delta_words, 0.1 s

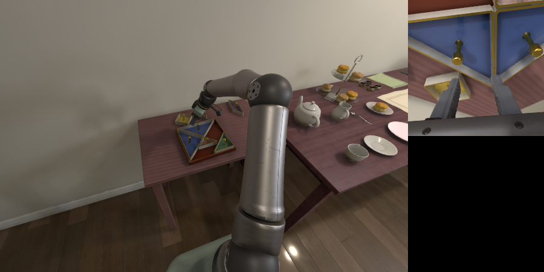R -49 569 694, -38 91 16, -41 -1 -91, 42. Camera 669, 0 70 71, 100 0 0

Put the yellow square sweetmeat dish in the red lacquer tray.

R left 27 away 41 cw 7 tipright 2
